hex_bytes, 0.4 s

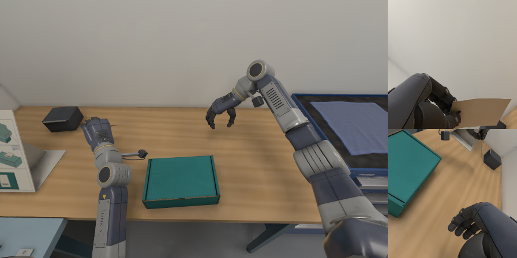R 109 446 469, 5 100 -1, -100 5 0, 47, tips 15 16 124, 21 77 125, 4 77 125, -12 79 122, -27 80 109. L -353 414 418, -68 46 58, 5 81 -58, 0, tips 15 -43 124, 22 -55 125, 5 -53 125, -12 -50 122, -28 -52 109. Base. Camera 581, 0 71 71, 100 0 0

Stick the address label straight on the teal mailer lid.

8378007DF8007F280182F8008008008008008008008008008008008008008008007D48097D4800800800FFF80080080080080080080080080080080080080080080037981A80C
